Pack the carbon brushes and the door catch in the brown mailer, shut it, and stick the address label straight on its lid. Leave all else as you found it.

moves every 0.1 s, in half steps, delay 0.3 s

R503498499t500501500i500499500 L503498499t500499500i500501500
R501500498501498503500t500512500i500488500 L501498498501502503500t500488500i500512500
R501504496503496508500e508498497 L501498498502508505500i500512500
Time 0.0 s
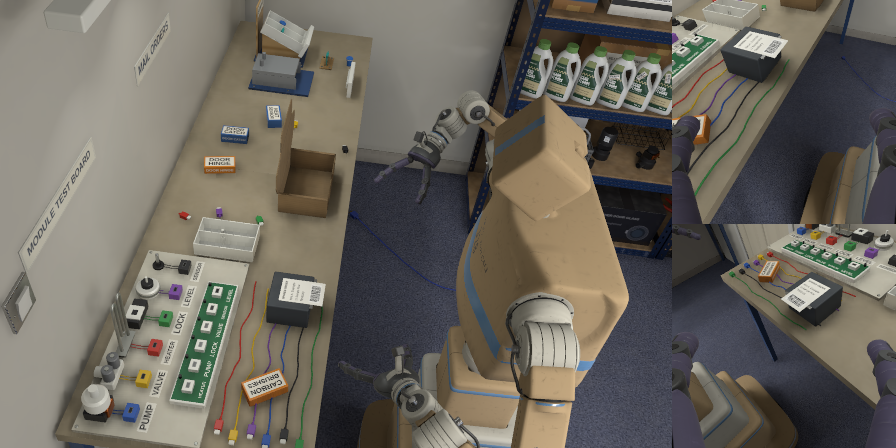C544 R564787578441546433434521572126t500426646i500574647e654775614 L545805458470548583594500534126t500575646i500426647e605787366

R500510494504492517500t500510499i500490499e515494495 L499498497503516510500t500489500i500511500
R498516493506488524500t500507499i500490499e516498491 L500500496505524515500t500493500i500511500
R497520492508484529500t500506500i500489500e508508490 L498500495506528519500t500494500i500511500
R497522490509482533500t500506500i500488500 L498500495507530522500t500495500i500510500
R499522491511480534500t500506500i500495500 L497500497507532522500t500494500i500504500
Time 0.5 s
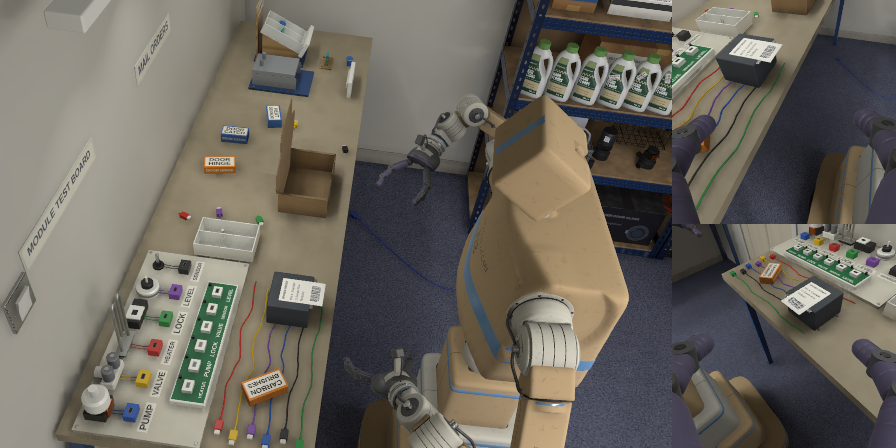C544 R563789578441543431429514569105t500439646i500560647e655774614 L545805458474545586596504526105t500561646i500439647e605787366

R499522491511480532500t500507500i500495500 L497500497507534520500t500493500i500503500
R498522493510480531500t500508500i500497500 L497500497507534520500t500500501i500507500
R500522494510478531500t500501501i500491500 L497500497507532520500t500488500i500526497
R502522494512478530500t500512500i500473496 L499498497506532519500t500498499i500500499
R502522494512478530500t500502500i500501500 L499498497505534521500t500495499i500501500e443478504
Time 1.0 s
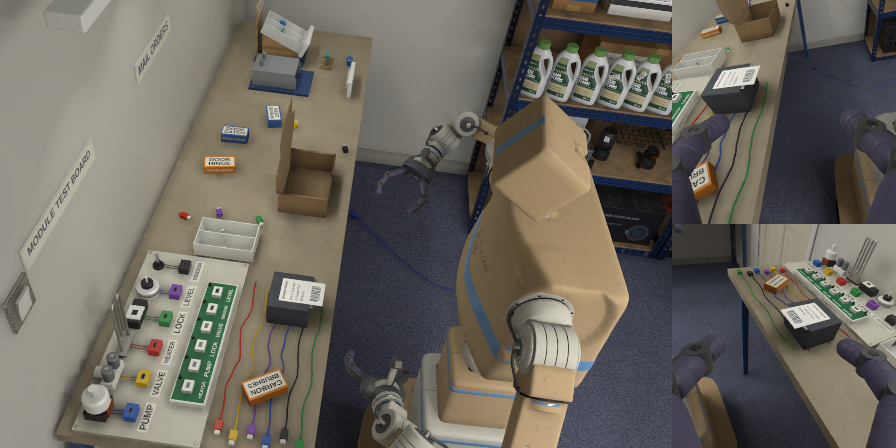C544 R562795575442532425419486556083t500449646i500548647e655776612 L544805457493536593598522499084t500551647i500450647e598786366

R501520496512476530500i500508500 L499498497507534522500t500504500i500487501e441466499
R501520496513476528500 L499498497507532520500t500502500e438460500
R503518497513476528500i500506500 L498498499506532519500e436458506
R504518500513476528500 L498498499505532521500e434458511
R504518500514476526500 L498498499505534521500e433456518
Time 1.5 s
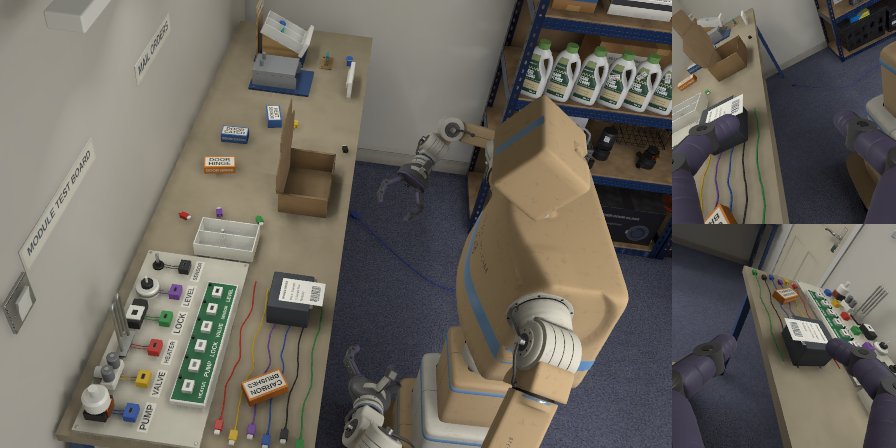C544 R562801574451525416417458536072t500454646i500543646e650775616 L544806456515530594587541473076t500548646i500455647e584781367

R504516500514474526500 L500498500506534519500e431454525
R506514502515474527500 L500498500506534519500e432452532
R507514503516474525500 L500498500505534521500e435448535
R509516504514472525500 L502498501505534521500e436444540
R509514504514472525500 L502498501503534520500
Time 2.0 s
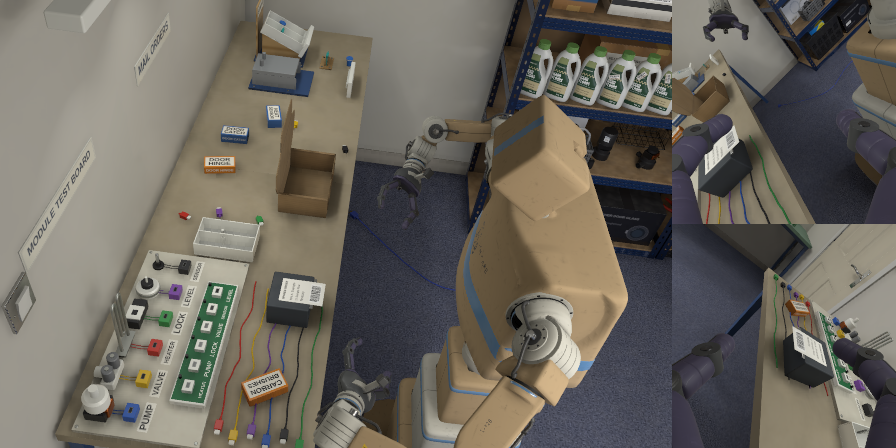C544 R563807574465525410425435511076t500454646i500546646e641769623 L544806456538530588567557452080t500549646i500452647e568770371

R509512505514472525500 L500498500504534519500e440438557
R511510506515472523500 L502498501506534519500e447434557
R512510509516472521500 L503498499505534521500
R513508511516472521500 L503498499505534521500
R515508512516472521500 L502498501504534519500
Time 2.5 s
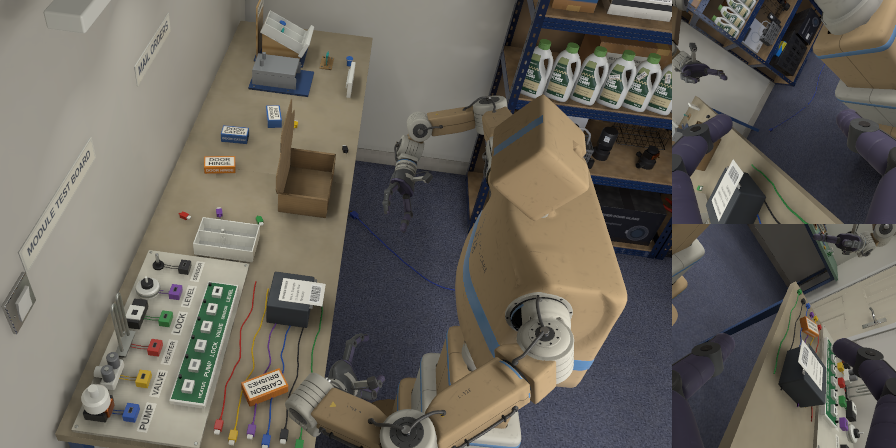C544 R565811575482531406442420485076t500454646i500546646e628759629 L543806457557534575539569439080t500549646i500452647e552756382

R517508511518470522500 L502496501504536519500
R517506511516468521500e459498495 L503496499504534519500
R517504513514468520500e456492496 L503498499506534519500
R514502514516468521500e461494496 L503498499506534519500
R516502515516468519500e463492497 L503498499506534519500
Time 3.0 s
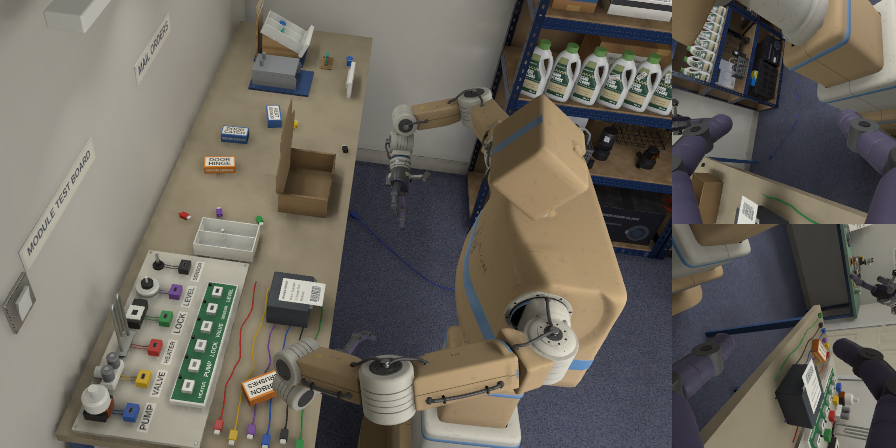C544 R568815579499542409466415461076t500454646i500546646e617755630 L543806457571543556505576436080t500549646i500452647e542742399

R515502516514468518500e463482497 L503498499506534519500
R514500518514468518500e467474498 L501498498506534519500
R514500520514468518500e469470497 L501498498506534519500
R513500522514468518500e471468498 L501498496504534519500
R512498524514468518500e473468498 L500498496504534519500
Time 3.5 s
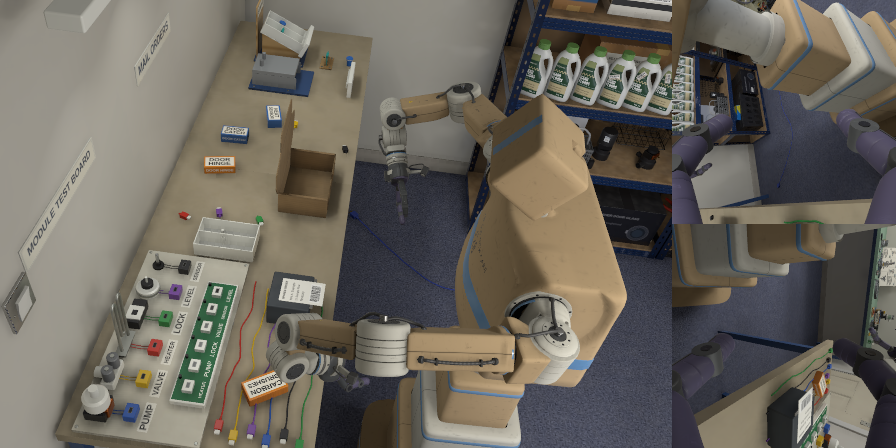C544 R572817584515555418495417444076t500454646i500546646e609751630 L543806456577553536473578443080t500549646i500452647e539733414

R512498524514466518500e476472495 L498500493506534519500e505488555
R512496526514466518500e476472495 L498500495507534520500e505496553
R509496527513468518500e479472494 L498500495507534520500e508498548
R506496528513468518500e482474496 L497500490506534519500
R506496528513466518500e481476495 L492502486504534517500e507500543
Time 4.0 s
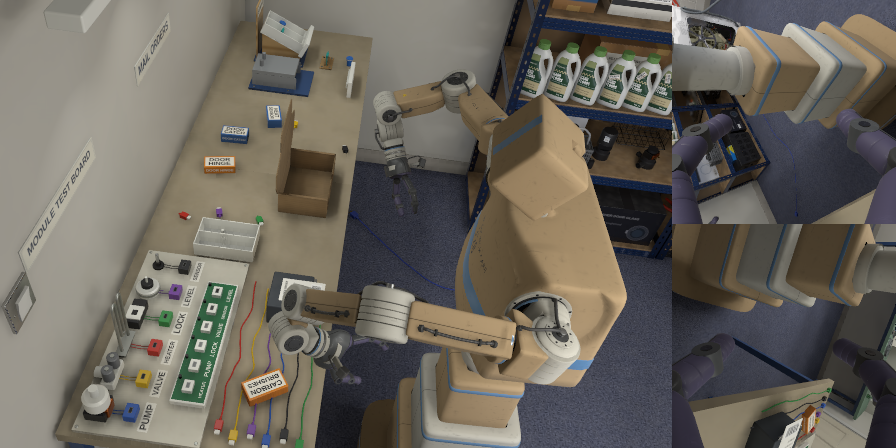C544 R575818591527568432527427437076t500454646i500546646e603743630 L542806455575565514444573460080t500549646i500452647e540727426

R505496527513466516500e483476494 L489504483504534517500e506504541
R503496525511470515500e487480495 L489504483504532517500e507494522
R501496520508476512500e491486496 L493504485503526514500e504482506
R502496511507482509500e493490497 L496500488503518510500e503486503
R502496505 L501500492502510505500
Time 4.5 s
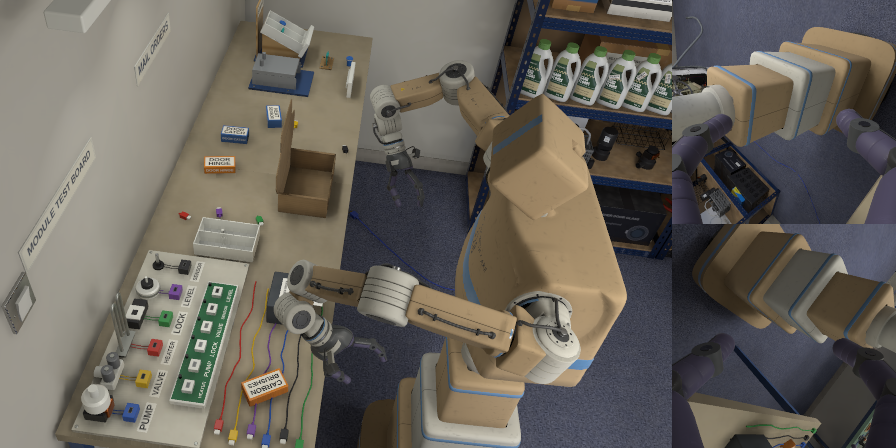C544 R577818600533579449555440442076t500454646i500546646e601736629 L538808452565576497425564484080t500549646i500452647e542725435

hold
hold
hold
hold
hold
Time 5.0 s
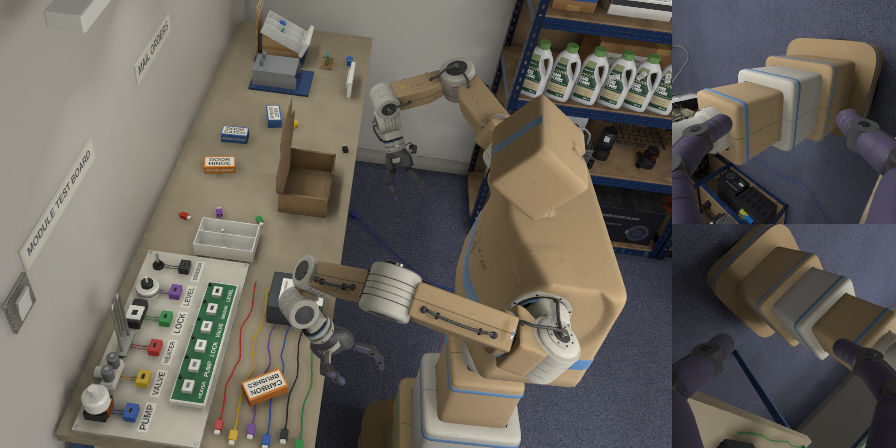C544 R577818603534583456564445446076t500454646i500546646e600734629 L537809450560580491420559495080t500549646i500452647e542722435

R504496495 L506496496
R505494493 L508496495
hold
hold
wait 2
B501495502
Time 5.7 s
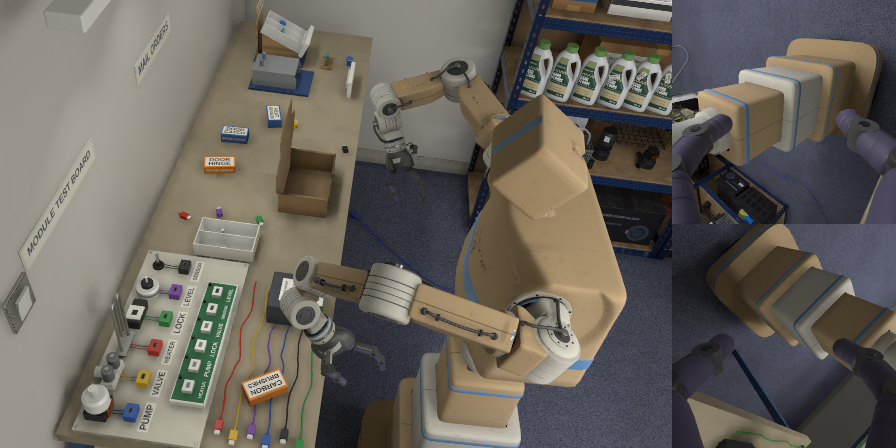C544 R577817602534583456564445446076t500454646i500546646e601734629 L537808449559580491420559495080t500549646i500452647e542722433

B502487505
B504477509
B506469512
R501500503499498502500 B508462515
B509454518
R503496499500500500500 B511447521
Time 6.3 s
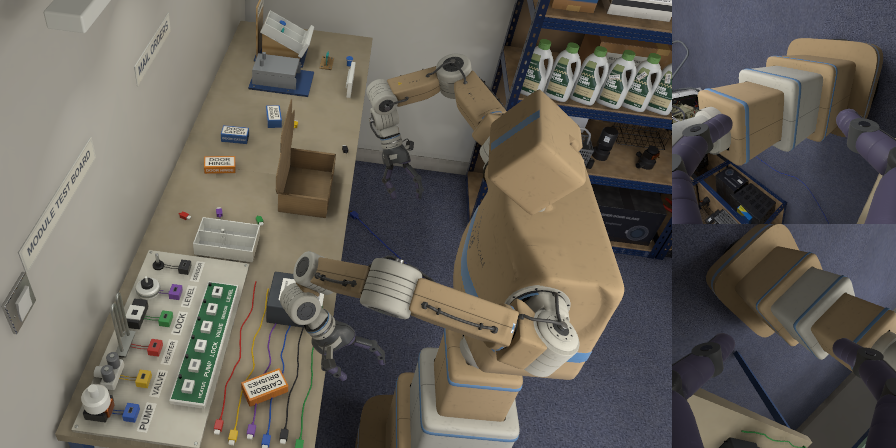C544 R574817608535583457565445447076t500454646i500546646e598734634 L538808454560580492420559493080t500549646i500452647e542722438

B512441523
R502498501 B513437524
B514432526
B514430527
B515429528
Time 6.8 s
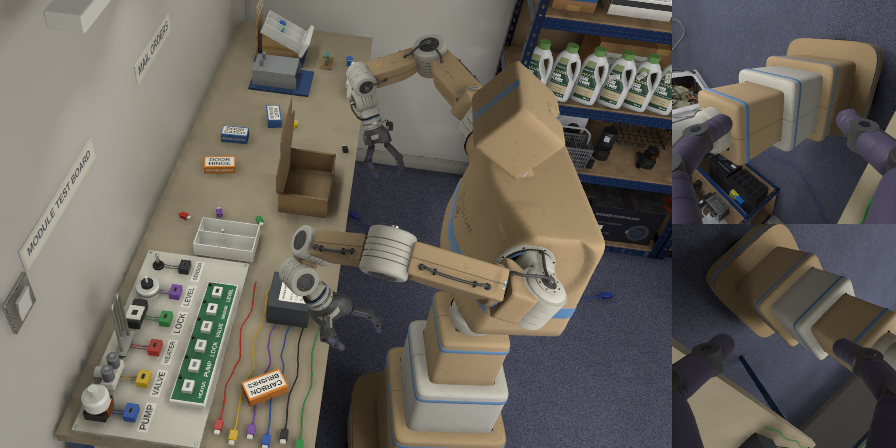C544 R563817629538583459568445452076t500454646i500546646e585734657 L537808473560580496420559488080t500549646i500452647e542722458

B515431527
B515430527
B513434525
B513435525
B512440524
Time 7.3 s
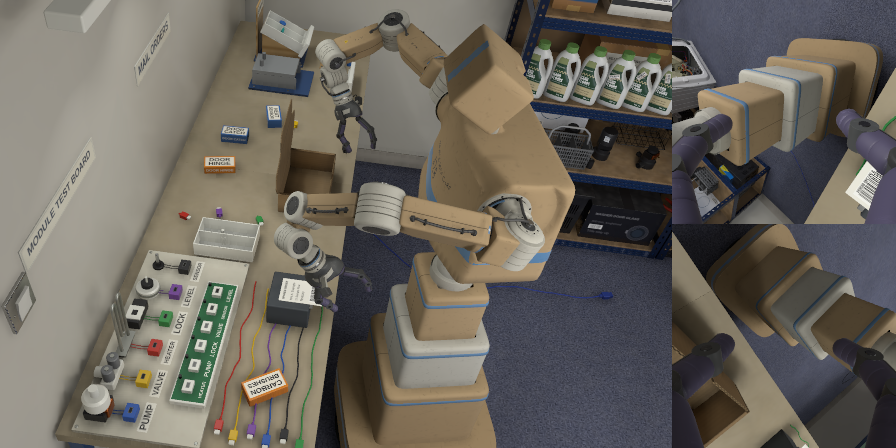C544 R541818662542583463573445460076t500454646i500546646e562734690 L532808504560580502422559479080t500549646i500452647e540722487

B511445521
B510451519
B508461515
B506468513
B505476509
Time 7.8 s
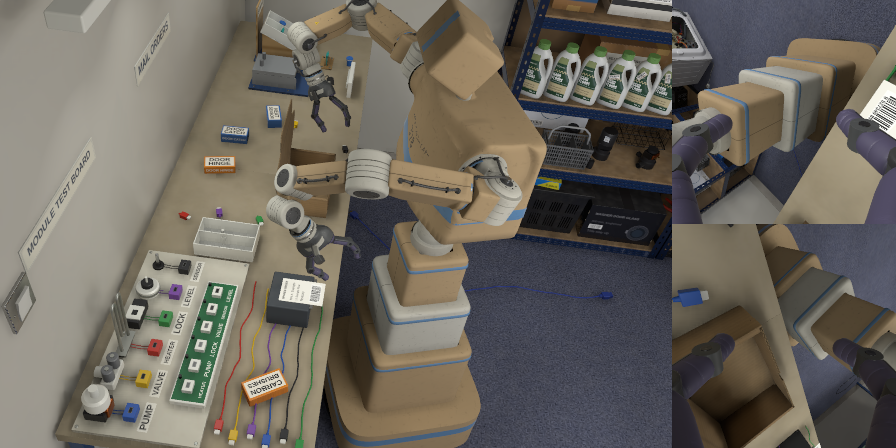C544 R524817685545583467576445466076t500454646i500546646e540734717 L527808527560580507424559473080t500549646i500452647e535722512

B503485506
hold
hold
hold
hold
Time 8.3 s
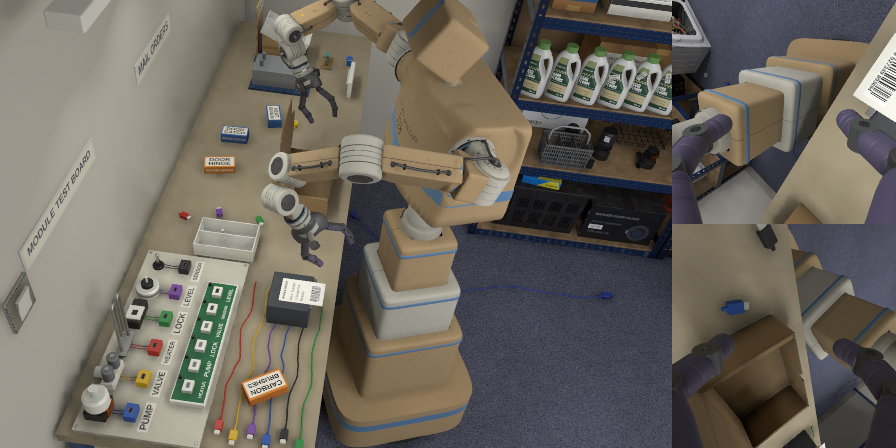C544 R513817696546583469578445469076t500454646i500546646e528734729 L523808538559580510425559470080t500549646i500452647e532722524

hold
R498498506501496503500 L501498498499504502500
R495498509502488507500 L501500492500508504500
R489498513502480511500 L499504485501516509500
R485498518504474517500 L495506479500522513500
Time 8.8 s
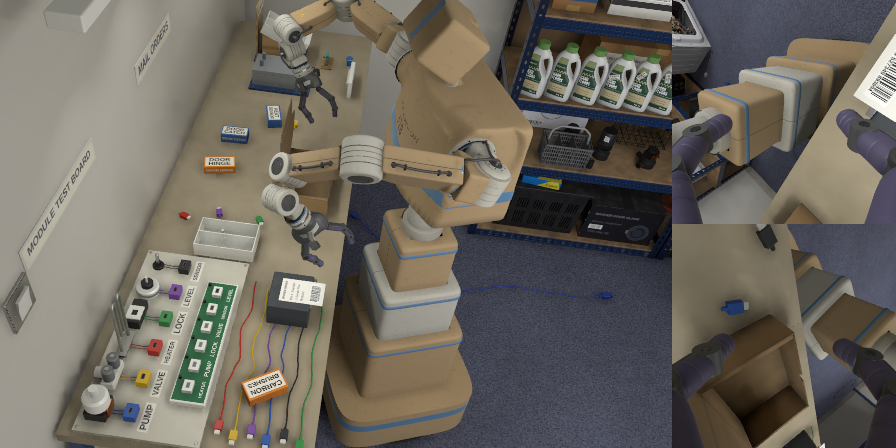C544 R513817696546583469578445469076t500454646i500546646e528734729 L523808538559580510425559470080t500549646i500452647e532722525

R483500521506470519500 L492506476499524515500
R480500525505466521500 L491506473501526515500
R479498522506466519500 L492508471501526515500e502498488
R475498521506466519500 L491508467499526515500e503498486
R474500518506466519500 L489510466499526515500e504498484
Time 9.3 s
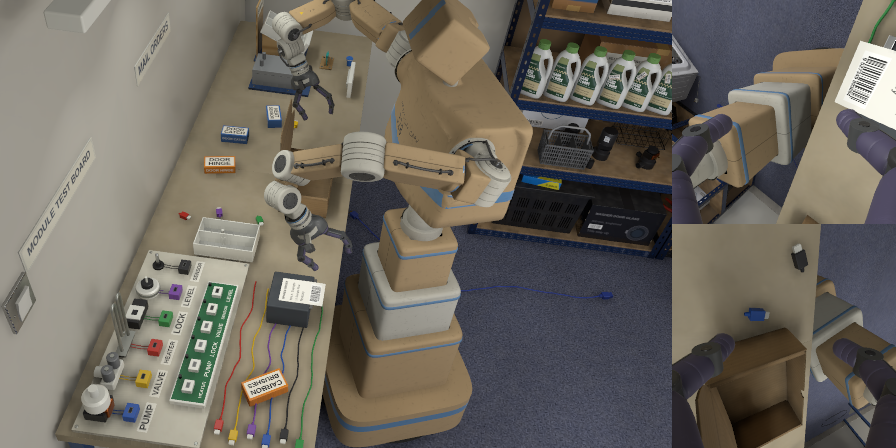C544 R509818701541589479588455483076t500454646i500546646e527732728 L521810534554584501417553482080t500549646i500452647e533719524

R472500517505466521500 L488510463501528515500e503502482
R470500517505466521500 L488510463501528515500
R468502516504466519500e495492496 L487510461499526515500
R466502511504466519500e494488493 L485512460499526515500e505506474
R462504509506464519500 L485514456501528515500e506512466
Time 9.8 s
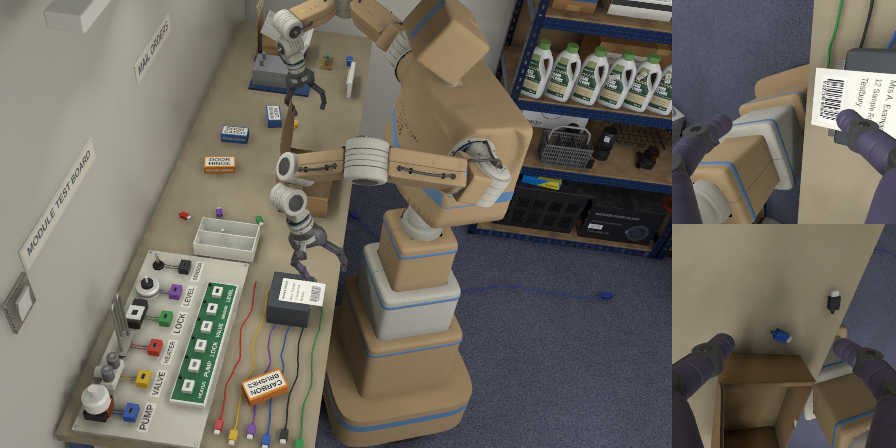C544 R501819707527596495596474514076t500454646i500546646e527731728 L516813525539591489409540506080t500549646i500452647e534718519

R462504509506466519500 L485514454499526515500e507514464
R460504509504466519500 L483512453499526515500
R461506507504464519500 L483514453499528515500
R459506506504464517500 L482514452501528515500e512512464
R456506503504464517500e493516497 L482514451501528515500e514520456
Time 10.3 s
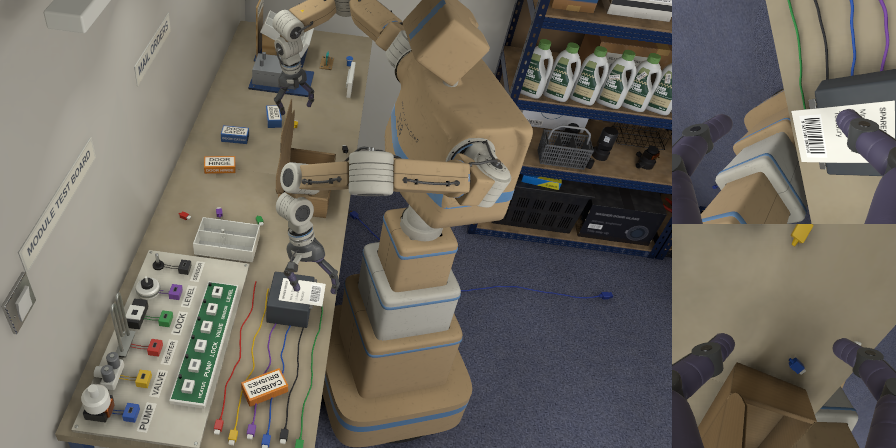C544 R490821711511599505590488543076t500454646i500546646e527729727 L511817513524595481408528528080t500549646i500452647e536719510

R452508501504464517500e494524498 L481516448499528515500e518522453
R455510500504464517500e494520498 L479516447499528515500e519524456
R453510499504464517500e493516495 L480516445500528513500e523530451
R451510499504464517500e489516494 L480516445501528513500e524530453
R449510498505462515500e488518491 L479518443501526515500e526532454
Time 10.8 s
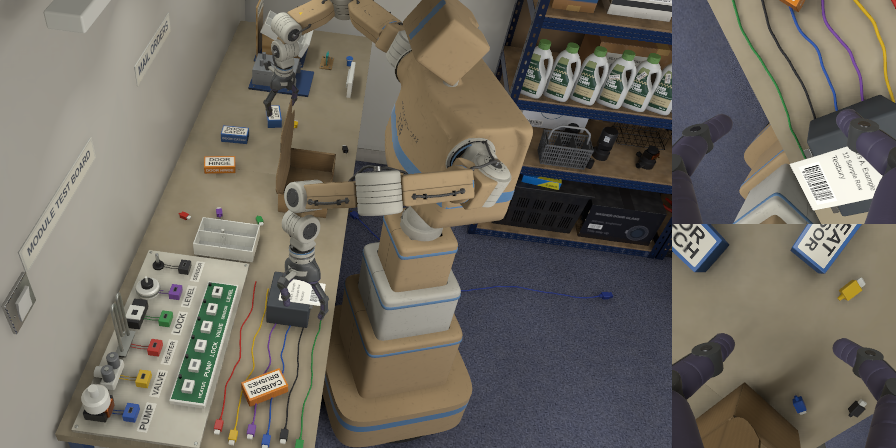C544 R478824713494599510572497569076t500454646i500546646e526731727 L505822501506597477416518551080t500549646i500452647e540722499

R448510495503462514500 L479518443499526515500e530530456
R449512494504462512500 L479518443499528515500e531536456
R447512493504462512500 L479518443501530513500e533536459
R447512493504462512500 L478518440500528513500e533530463
R448514491504464512500 L477518442499528515500e525528473
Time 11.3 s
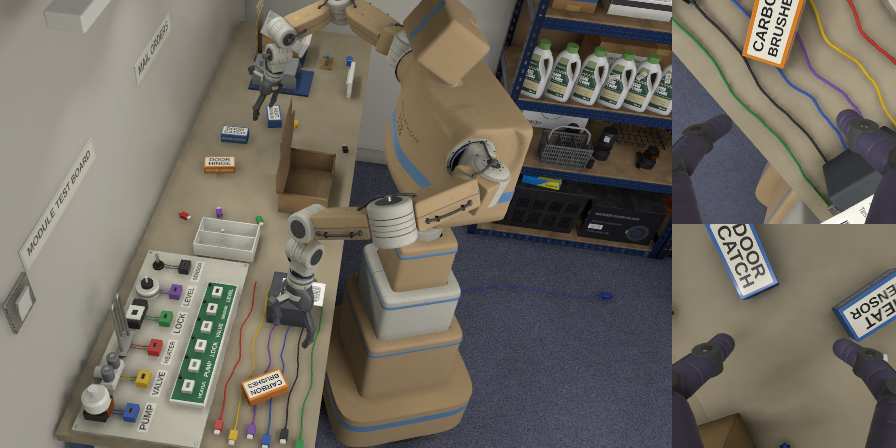C544 R465827712480598509548502588076t500454646i500546646e524735726 L499826488491597477428509568080t500549646i500452647e547729487

R450514492505464510500 L480518445500526513500
R458510493503468508500 L483514453500522511500
R466506494502476507500 L486510463501518509500
R481502495500486504500 L493504478500512506500
R494500498501494503500 L499500491
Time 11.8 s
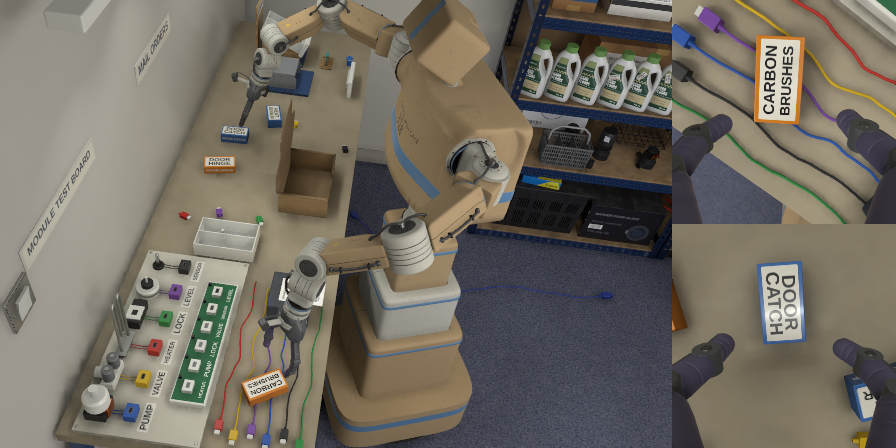C544 R450832710469595504516501599076t500454646i500546646e518738721 L492832473475595481446503584080t500549646i500452647e555736477

hold
hold
hold
hold
hold
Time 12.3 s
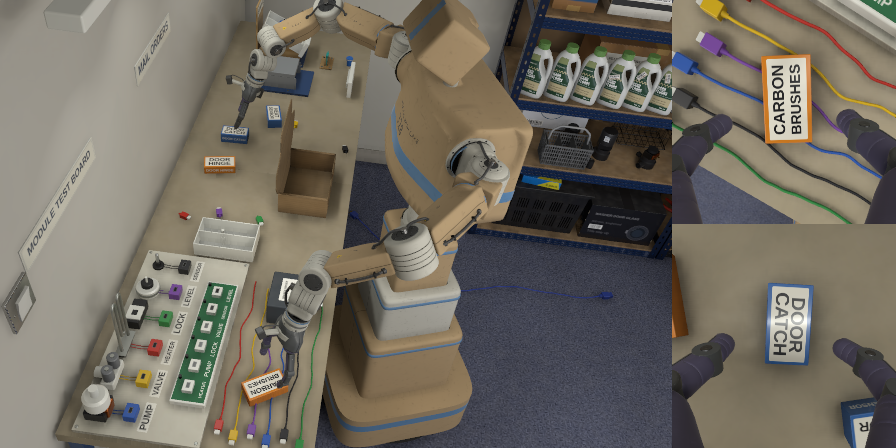C544 R444833709466594501503500600076t500454646i500546646e516739718 L489833468470594484454501589080t500549646i500452647e557738476

L501498503
R504496501
hold
R502496501 L502496501
hold
R503496499
R503502499 L501506498
R499516502 L499518497
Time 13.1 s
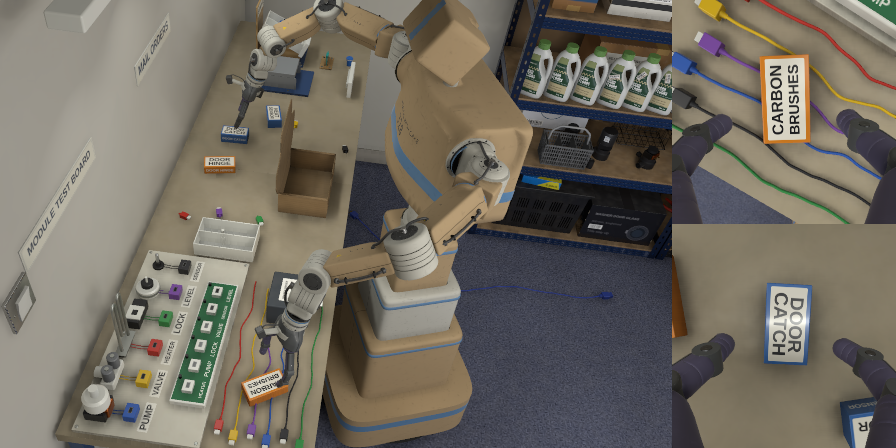C544 R444833710466594501504500600076t500454646i500546646e516739719 L489833468470594484454500589080t500549646i500452647e557738476

R495536502500502500500 L497538497
R490554503 L493556497502500501500
R489562502t500505500i500495500 L491564496t500494500i500504500
R491558501 L491560495
R496544500t500505500i500495500 L495548496i500504500
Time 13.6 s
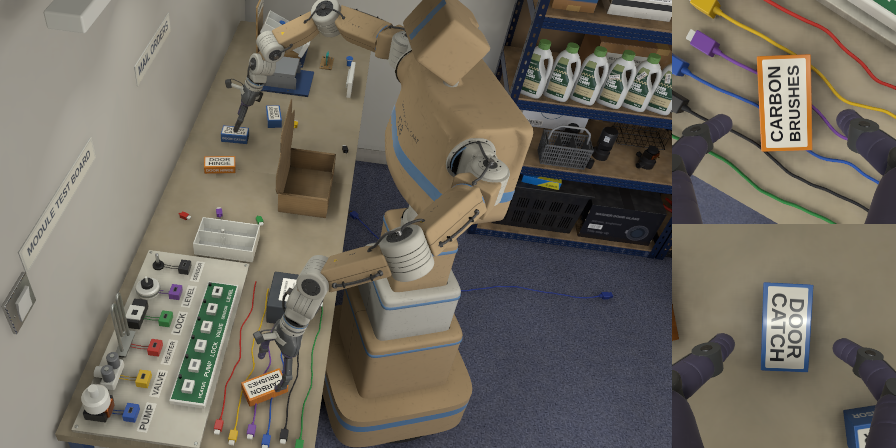C544 R443839710466594501504500600076t500454646i500546646e514741717 L488839468470594484454500589080t500549646i500452647e555741477

R500528500t500504500i500495500 L498532499i500505500
R500512500t500505500i500495500 L501516498t500496500i500505500
Rt500505500i500495500 Lt500496500i500505500
R503498499t500505500i500495500 Lt500496500i500505500
Rt500505500i500495500 Lt500495500i500505500
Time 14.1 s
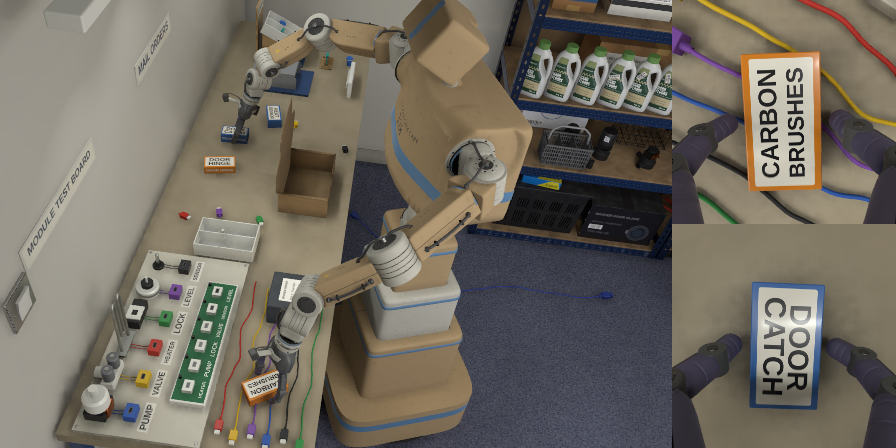C544 R441851711466594501504500600065t500459646i500541646e510751710 L485852467470594485454500589070t500543646i500456647e551752483

Rt500505500i500495500 Lt500495500i500505500
Rt500505500i500495500 Lt500495500i500505500
Rt500505500i500495500 Lt500495500i500505500
R503494499t500502500i500498500 Lt500499500i500505500
R504482500t500505499i500492499 L502486501t500497499i500505499
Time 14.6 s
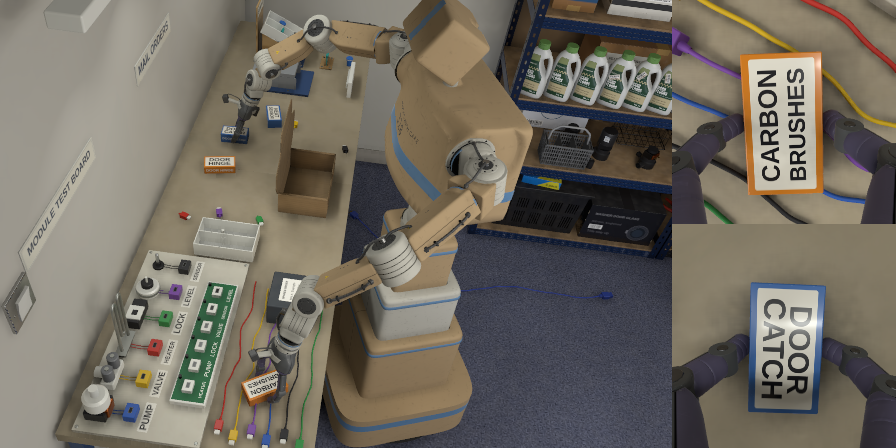C544 R441852711466594501505500600050t500467646i500534647e510752709 L485853467470594485454500589056t500536646i500463647e551753484

R504464500t500508498i500487497 L502468501t500494499i500510498
R503442499t500509497i500486496 L504446501t500490498i500514497
R503424497t500510497i500485496 L505424504i500513497
R506422485i500486497 L504420517t500489498i500514497
R508432467498498499500t500510498 L504428540500504500500
R512450447499494497500 L502444567
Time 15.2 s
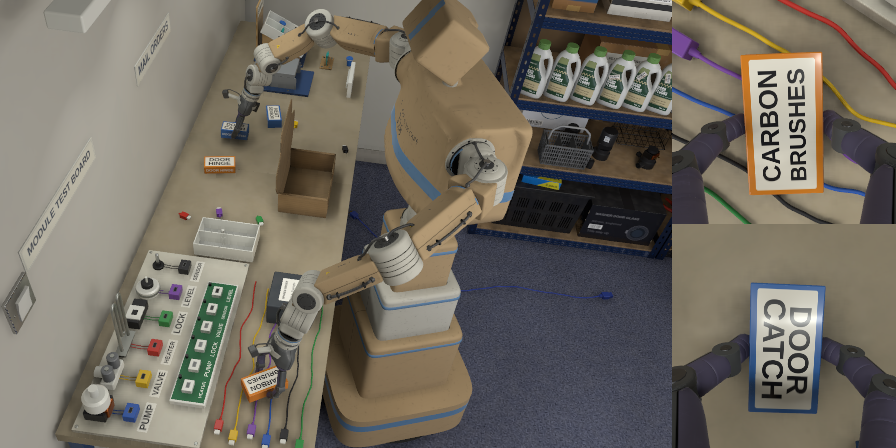C544 R441846711466594502505500600045t500470646i500531646e511747712 L485847467469594485454500589050t500534646i500467647e552748481

R512466428499492497500 L504458591500506500500
R515476416499492497500 L505466607501508498500
R515478414497492497500 L506470609501508498500
R513476409497490497500 L509470612501508498500
R512476412497490497500 L511470611500510500500
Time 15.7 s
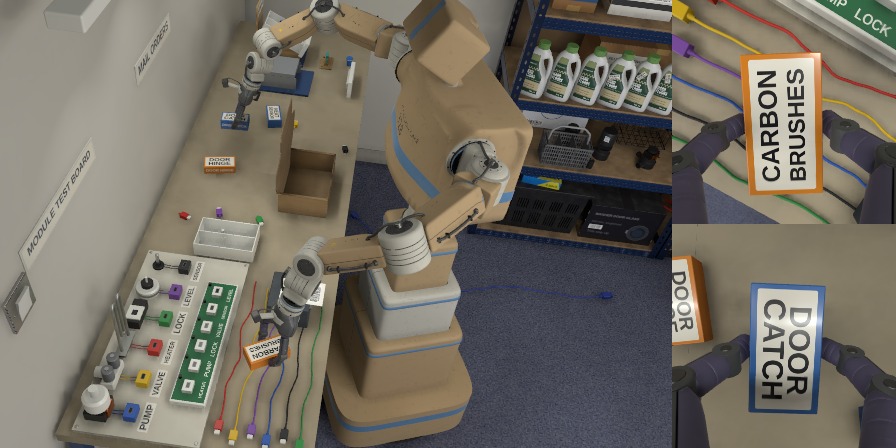C544 R442831700466594500501501600044t500470646i500531646e513738715 L486831480468594485457500590049t500533646i500467647e554737479

R510478416497490497500 L512474605501510498500e464480544
R512480423498490495500 L511480596501508498500
R511484438497490497500 L507484577501506498500
R510488461 L506492547500504500500
R507492481 L505494526502504501500
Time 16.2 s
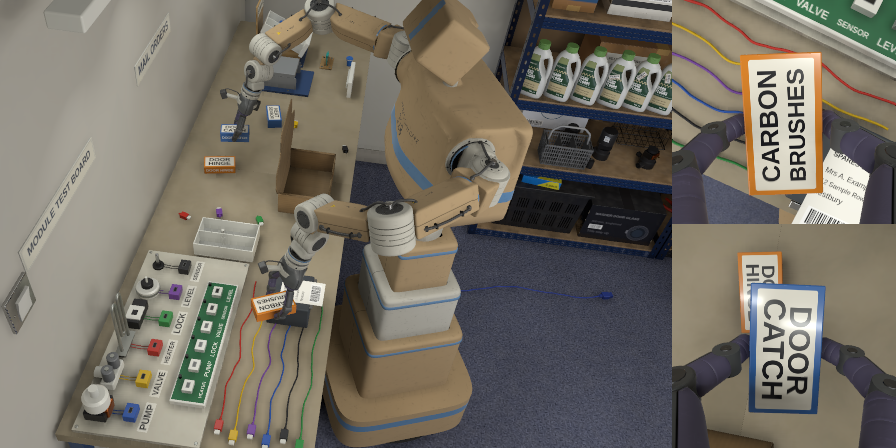C544 R445826678469595495493503600044t500470646i500531646e508735709 L488824509468594488464500593049t500533646i500467647e546732487

R505494491
hold
hold
hold
L503498499
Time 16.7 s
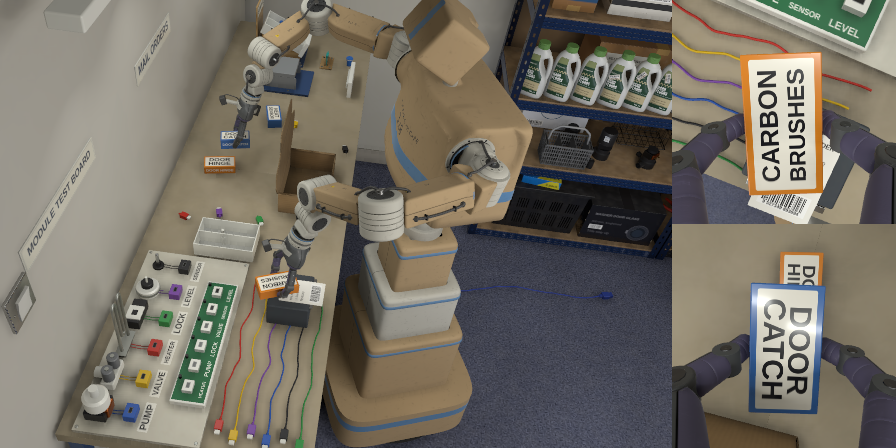C544 R446824668471595492489504599044t500470646i500531646e506734705 L488822521468594489468500595049t500533646i500467647e542730493

hold
hold
L503498497
hold
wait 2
B498498497
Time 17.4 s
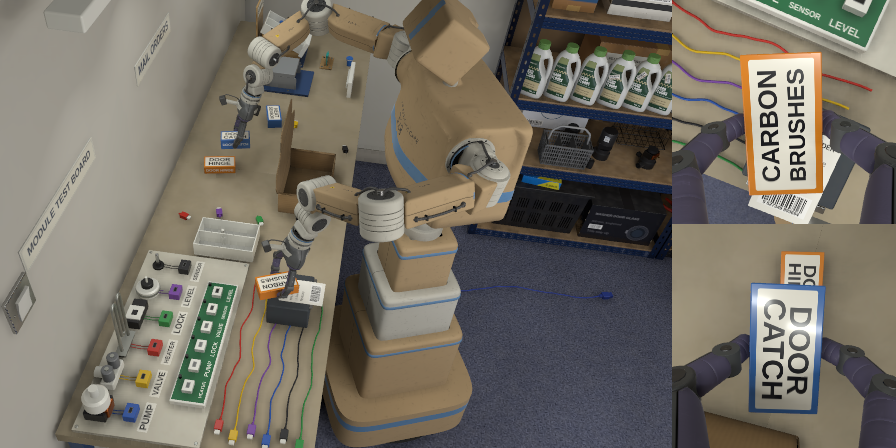C544 R446824668471595492489505599044t500470646i500531646e506734705 L488822521468594490468499595049t500533646i500467647e542731493

B491492487
B480484474
B470477461
L507492509 B462471451
B456467443
B453465439
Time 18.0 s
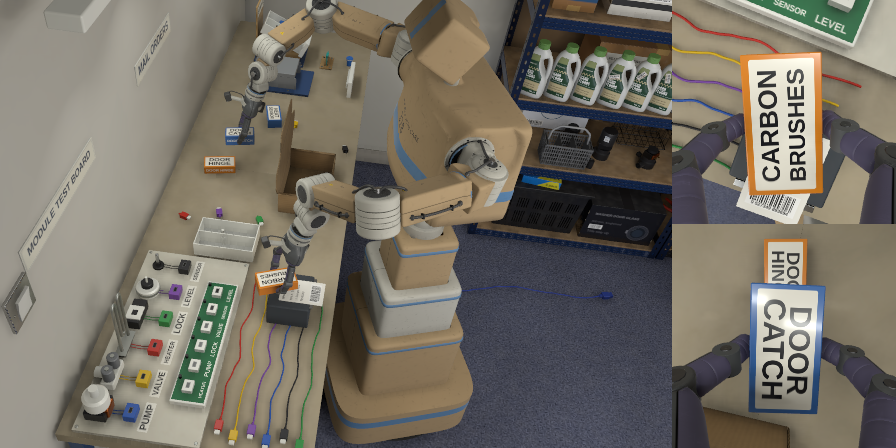C544 R451824676471595494492504600044t500470646i500531646e513734712 L488823528468594492472499596049t500533646i500467647e542730498

B454466440
B457468444
B462472451
B471477462
B482485476
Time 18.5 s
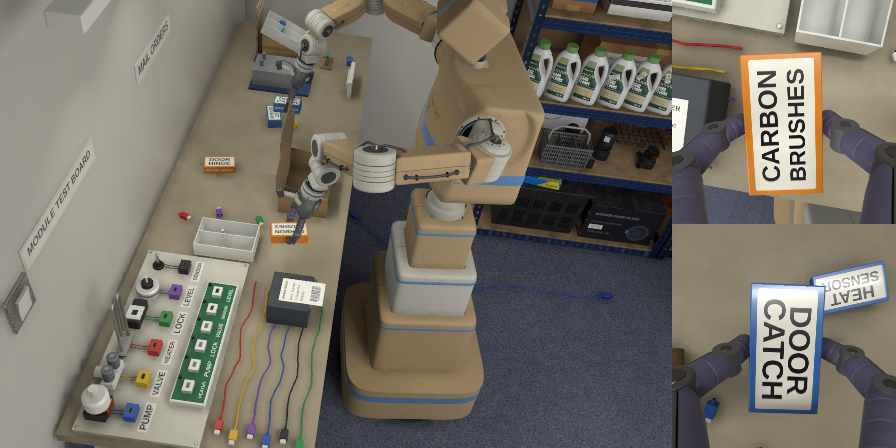C544 R489824725470595499512505599044t500470646i500531646e555734746 L495822572466594497492500600049t500533646i500467647e540730531

B492494489
hold
R501496496501500498500
hold
hold
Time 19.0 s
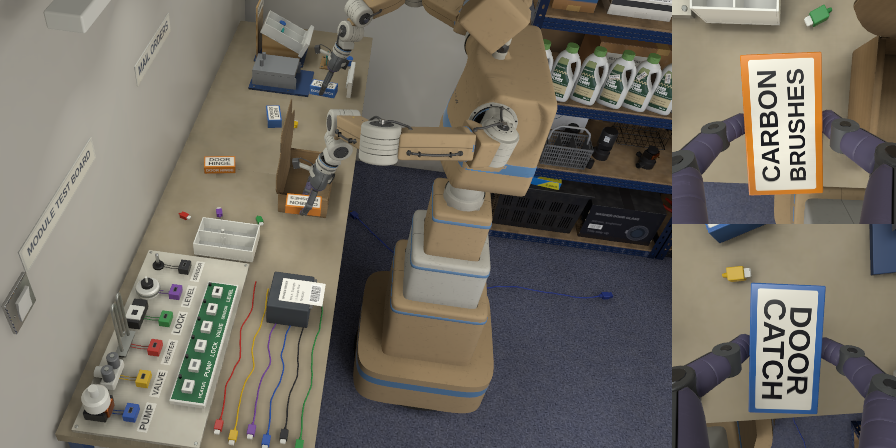C544 R515824749470595503524505597044t500470646i500531646e582734761 L502822596466594501504500600049t500533646i500467647e543731550

hold
hold
hold
R505496481502498501500 L506500513500502500500
R512496462502496501500 L511500534
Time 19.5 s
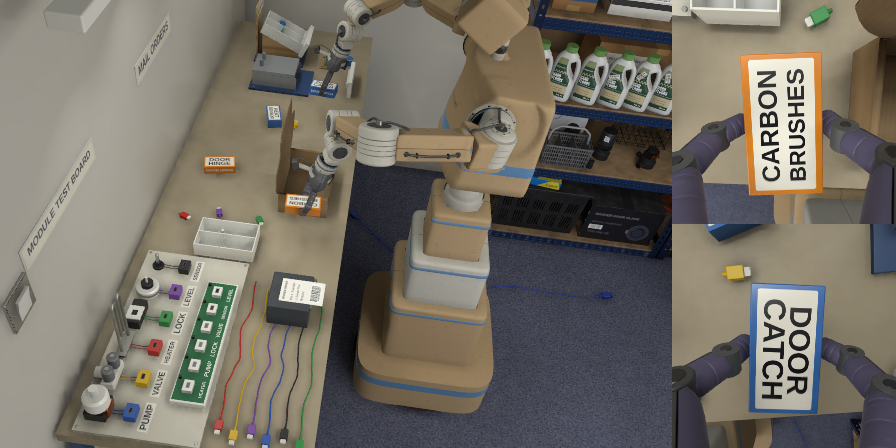C544 R515824748470595503524505597044t500470646i500531646e583734762 L502822596466594502504500600049t500533646i500467647e543731550

R516494435501494503500 L515502563500504500500
R518494413503492503500 L516506587500506500500
R521496394503490503500 L514512606500506500500
R523496389504492501500 L508514608500506500500
R523496389504492501500 L507514607499506502500
